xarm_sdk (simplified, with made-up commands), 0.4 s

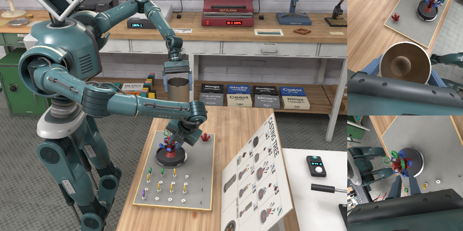R 486 -230 124, -38 38 -84, 85 -20 -48, 20. L 455 147 147, 14 -54 -83, -96 -26 1, 99. Base. Camera 631 -1253 866, -12 85 -52, 99 13 -2
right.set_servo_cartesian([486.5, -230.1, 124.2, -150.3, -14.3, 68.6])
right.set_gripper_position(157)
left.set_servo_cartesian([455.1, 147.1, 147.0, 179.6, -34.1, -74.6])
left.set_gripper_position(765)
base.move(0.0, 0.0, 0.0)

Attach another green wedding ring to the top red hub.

right.set_servo_cartesian([436.8, -268.9, 98.5, -166.6, -16.5, 80.3])
left.set_servo_cartesian([454.5, 147.2, 150.7, 179.7, -34.2, -74.6])
left.set_gripper_position(665)
base.move(-0.1, -0.2, 0.0)
